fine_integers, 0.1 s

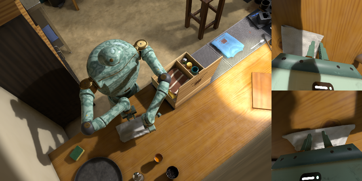R 399 -127 45, 19 -4 -98, 24 97 0, 34. L 547 -59 37, 0 0 -100, 96 -27 0, 15. Base. Camera 1007 -249 1650, -43 16 -89, 60 79 -15
39939,-12727,4474,3621,29291,-291,3431,54711,-5919,3726,25040,18964,-12,1463,0,0,0

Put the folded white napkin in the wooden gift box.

39934,-12720,4468,3620,29290,-294,3431,54668,-6390,3814,25811,17831,98,1463,-6,3,2
